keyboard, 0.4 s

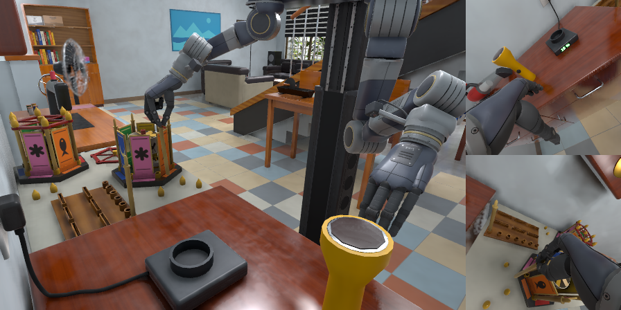R -212 219 816, -4 100 -1, -94 -4 -33, 0, tips 15 40 124, 24 51 125, 6 55 125, -10 41 62, -22 39 57. L 267 288 432, 0 100 0, 78 0 63, 96, tips 15 12 123, 21 -106 124, 4 -106 125, -13 -107 122, -28 -104 102. Base. Camera 1181, 0 37 93, 100 -1 0

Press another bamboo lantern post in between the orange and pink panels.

R> a8 w17 k1 j2
